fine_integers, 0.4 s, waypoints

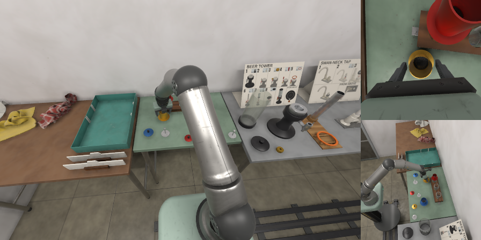R 654 197 47, 25 5 -97, 21 -98 0, 76. Base. Camera 9 143 725, 64 -6 -76, -9 -100 0
65399,19654,4694,-30700,-3292,-4017,7606,0,0,0

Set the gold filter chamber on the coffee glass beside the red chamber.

65399,19653,4693,-30697,-3293,-4023,4506,0,-11,-1
